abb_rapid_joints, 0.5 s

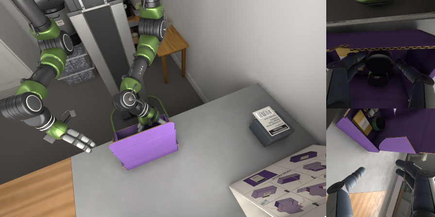R joints 15 -15 116 9 -96 -57, 447 -209 184, 56 53 -64, 47 44 77, 68, tips 0 -43 145, 12 42 147, -12 42 146. L joints -41 1 81 -39 -95 -53, 424 37 44, 21 -4 -98, 17 99 0, 67, tips 0 42 145, 12 -41 147, -12 -41 147. Torso joints 725. Base. Camera 780 5 753, -54 15 -83, 38 92 -8
T_ROB_R: MoveAbsJ [15.3,-14.7,116.3,8.9,-96.3,-57.1], vmax, fine, tool0;
T_ROB_R: g_MoveTo 68.1;
T_ROB_R: Set_thumb [0.0,-43.3,145.4];
T_ROB_R: Set_index [11.5,41.7,146.8];
T_ROB_R: Set_middle [-11.5,42.1,146.4];
T_ROB_L: MoveAbsJ [-40.8,0.6,81.4,-39.5,-94.8,-53.4], vmax, fine, tool0;
T_ROB_L: g_MoveTo 66.8;
T_ROB_L: Set_thumb [0.0,42.4,145.1];
T_ROB_L: Set_index [11.5,-41.5,146.8];
T_ROB_L: Set_middle [-11.5,-41.4,146.8];
Set_torso [725.2];
Set_base [0.0,0.0,0.0];

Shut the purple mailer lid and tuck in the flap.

T_ROB_R: MoveAbsJ [-1.6,-20.8,127.3,6.3,-91.7,-28.3], vmax, fine, tool0;
T_ROB_R: g_MoveTo 68.9;
T_ROB_R: Set_thumb [0.0,-43.2,145.4];
T_ROB_R: Set_index [11.5,42.0,146.8];
T_ROB_R: Set_middle [-11.5,42.8,146.4];
T_ROB_L: MoveAbsJ [-44.9,-7.7,101.2,-43.8,-100.5,-52.7], vmax, fine, tool0;
T_ROB_L: g_MoveTo 65.4;
T_ROB_L: Set_thumb [0.0,40.7,145.1];
T_ROB_L: Set_index [11.5,-39.7,146.8];
T_ROB_L: Set_middle [-11.5,-39.6,146.8];
